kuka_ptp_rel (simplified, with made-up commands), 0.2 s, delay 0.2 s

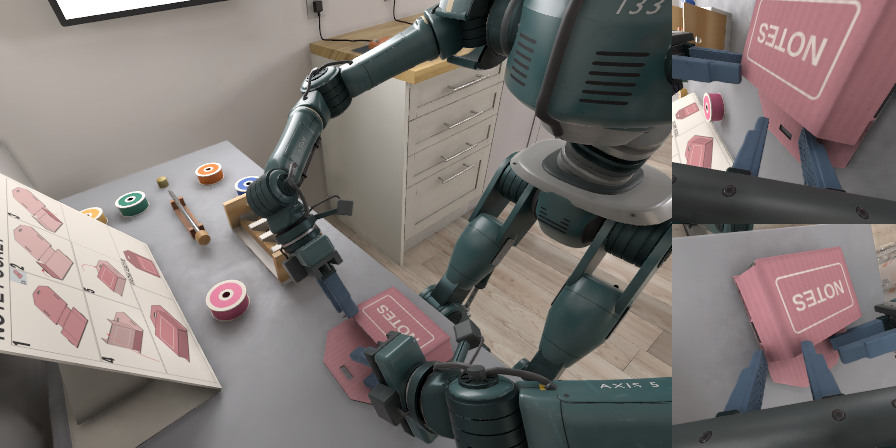R joints 66 29 -79 75 -74 66 -144, 496 -42 823, -16 60 -79, 7 80 59, 36. L joints 68 37 -92 78 -53 40 -162, 527 58 812, 9 -78 -62, -6 62 -78, 32. Torso joints 367. Camera 677 289 1293, -38 -68 -63, -84 54 -9

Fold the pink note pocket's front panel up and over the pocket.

R: GRIP(36.2)
L: PTP_REL {A1 5.04, A2 2.04, A3 -3.62, A4 4.06, A5 -4.97, A6 0.60, A7 5.85}
